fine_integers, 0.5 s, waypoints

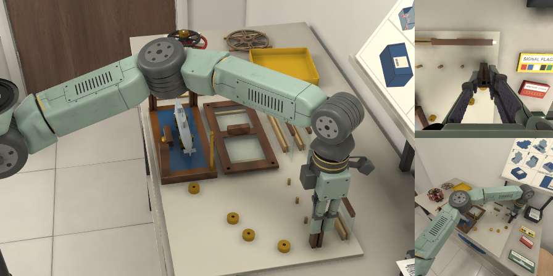R 824 -219 86, 0 0 -100, -2 -100 0, 19. Base. Camera 458 -913 891, 16 76 -62, 98 -20 0
82423,-21858,8553,-31406,308,-6,1895,0,0,0

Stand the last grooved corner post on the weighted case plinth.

81853,-21066,11535,-31351,1991,-3,12,2,3,0
